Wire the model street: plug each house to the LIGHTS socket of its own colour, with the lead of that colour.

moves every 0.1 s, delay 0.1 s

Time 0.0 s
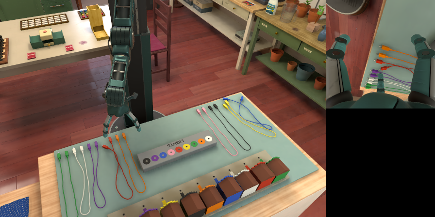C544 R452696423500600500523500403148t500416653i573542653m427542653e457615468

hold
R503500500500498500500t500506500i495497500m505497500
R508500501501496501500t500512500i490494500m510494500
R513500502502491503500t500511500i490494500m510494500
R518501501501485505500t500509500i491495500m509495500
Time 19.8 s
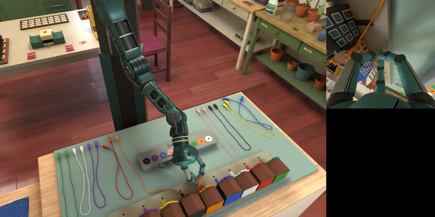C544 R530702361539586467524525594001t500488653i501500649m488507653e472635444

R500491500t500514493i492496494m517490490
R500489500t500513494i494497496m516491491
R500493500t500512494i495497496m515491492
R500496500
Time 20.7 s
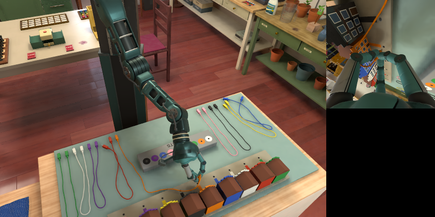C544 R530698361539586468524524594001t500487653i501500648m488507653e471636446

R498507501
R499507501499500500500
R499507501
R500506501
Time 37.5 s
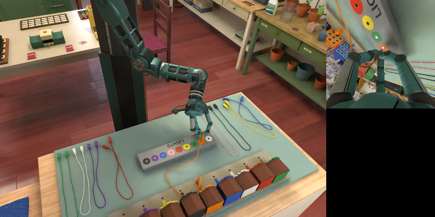C544 R540696411522585452562526574003t500486652i502501650m488507652e476643472

R499505500i496496497m510491494
R500505500501500500500i496496497m510491494
R502504501i496495496m510491493
R502503501i496496497m510491494
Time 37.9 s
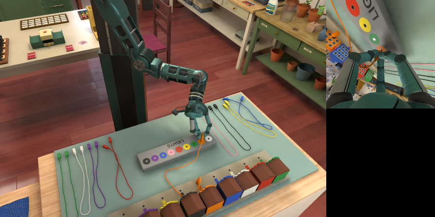C544 R540698411522586454562524575003t500486652i502501650m488507652e477642471

R499503500t500510495i494495496m512490493
R497503498t500512494i493494494m513489491
R499503498t500513493i491493493m515488490
R502503500i492493493m515488490
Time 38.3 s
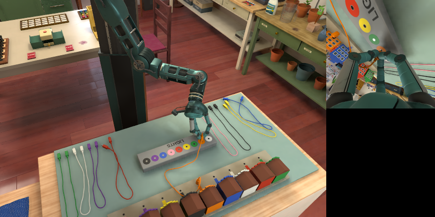C544 R540699411522586454562524575002t500487652i501501649m488507651e477642471

R502503500i492493493m514488490
R500504498i492493493m514488490
R499505498i492493494m514488490
R500506499i492493494m514488490
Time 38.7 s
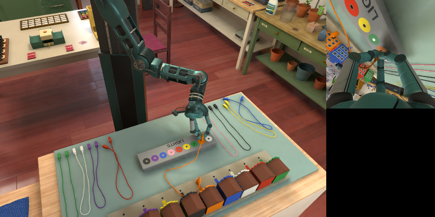C544 R540699411522586454562524575002t500487651i501501649m489507651e477642471

Ri492493494m514488490
Ri493493495m514488491
Ri493493495m514487491
Ri493493494m514487490
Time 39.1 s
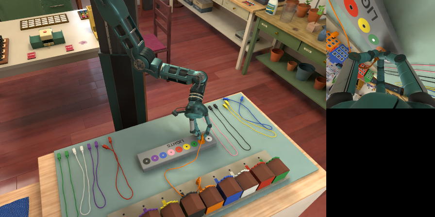C544 R540699411522586454562524575002t500487651i501501649m488507651e477642471

Ri493493494m514487490
Rt500515492i490492492m517485488
R500507499500500500500i489492491m518485487
R500508499499500500500t500516492i489491492m518485487
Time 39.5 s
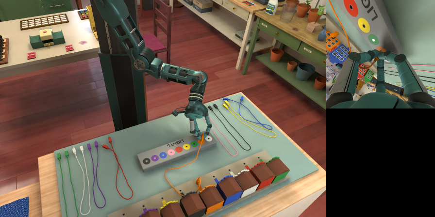C544 R540699411522586454562524575002t500487651i501501649m488507651e477642471

R500510500498499499500i489492492m518485487
R500511499i490492492m518485487
R499510497503500498500i490492492m518485487
R500509495506500499500i490492492m518485487
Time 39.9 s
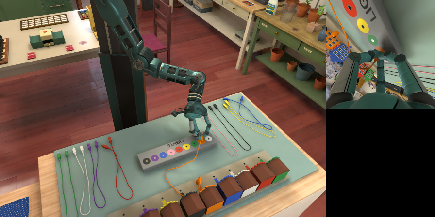C544 R540700411524584452562525574001t500487651i501500648m489507651e476642472

R502509495506500503500i490492492m517485487
R503510497503500506500t500515492i486492489
R503510498499500507500
R502511499497500505500
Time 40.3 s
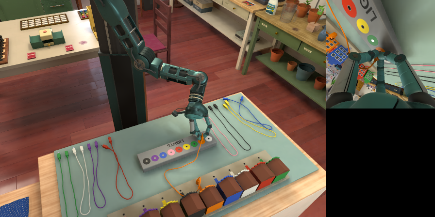C544 R540700411521587455562523575001t500487651i501500648m489507651e478641470

R501511498499500500500
R499510497502499497500
hold
hold
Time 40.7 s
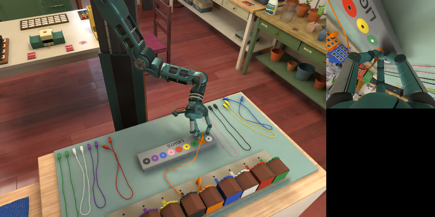C544 R540700411522586454562524575001t500487651i501500648m489507651e478641471

hold
R501511497
hold
hold
